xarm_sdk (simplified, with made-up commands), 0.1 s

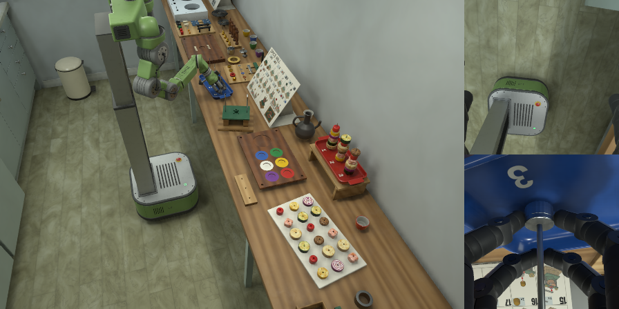R 477 35 886, 57 -8 -82, 17 99 2, 22, tips 19 -20 147, 18 18 147, -18 7 143, -18 -7 143. L 95 750 1008, 0 0 -100, 100 10 0, 126, tips 18 74 147, 18 -74 147, -18 -74 147, -18 74 147. Base. Camera 4 -1731 2141, 20 67 -71, 96 -29 0
right.set_servo_cartesian([476.6, 35.3, 885.9, 178.9, 35.3, 169.8])
right.set_gripper_position(147)
right.move_thumb(18.7, -20.0, 147.0)
right.move_index(18.4, 17.7, 146.7)
right.move_middle(-18.4, 7.1, 142.7)
right.move_ring(-18.4, -7.0, 142.8)
left.set_servo_cartesian([95.0, 749.9, 1008.0, 180.0, 0.0, 95.5])
left.set_gripper_position(850)
left.move_thumb(18.4, 74.0, 146.6)
left.move_index(18.4, -74.0, 146.6)
left.move_middle(-18.4, -74.0, 146.6)
left.move_ring(-18.4, 74.1, 146.5)
base.move(0.0, 0.0, 0.0)

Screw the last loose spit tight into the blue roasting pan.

right.set_servo_cartesian([476.6, 34.3, 885.4, 179.0, 35.2, 169.9])
right.set_gripper_position(163)
right.move_thumb(18.7, -21.0, 147.0)
right.move_index(18.4, 19.3, 146.5)
right.move_middle(-18.4, 8.7, 142.5)
right.move_ring(-18.4, -8.6, 142.6)
base.move(0.2, 0.1, 0.0)
